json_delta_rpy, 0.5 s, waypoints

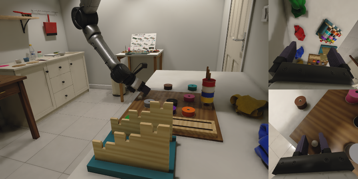R -141 -216 46, -54 54 -64, 71 71 0, 34. L 606 135 401, 0 0 -100, 0 -100 0, 94. Base. Camera 654 6 356, -88 -31 -35, -32 95 -6

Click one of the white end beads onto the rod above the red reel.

{"right": {"position": {"x": 0.2, "y": 0.3, "z": -14.7}, "rotation": {"roll": -0.2, "pitch": 0.1, "yaw": 0.0}, "grip": 0.00}, "left": {"position": {"x": 0.0, "y": 0.1, "z": 0.1}}}
